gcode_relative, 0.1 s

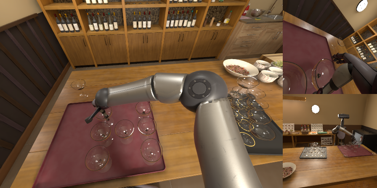R 417 251 1036, 0 0 -100, 61 79 0, 81, tips 12 -19 99, 18 97 100, 3 98 100, -11 98 98. Base. Camera 131 10 1499, 68 9 -72, 13 -99 0

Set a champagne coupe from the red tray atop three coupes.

G4 P0
